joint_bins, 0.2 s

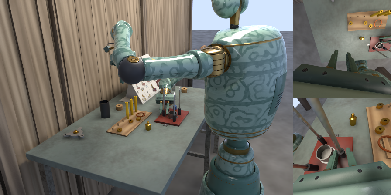R joints 73 21 -105 65 -57 65 -120, 440 -9 34, -36 70 -62, 89 46 0, 26. L joints 96 65 -69 112 152 -140 -84, 419 333 333, 0 0 -100, -10 -100 0, 26. Torso joints 353. Base. Camera -323 1127 654, 58 -74 -36, -80 -60 -4

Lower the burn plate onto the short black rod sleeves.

132 133 129 129 128 135 125 60 128 128 128 128 128 128 128 60 128 128 128 128
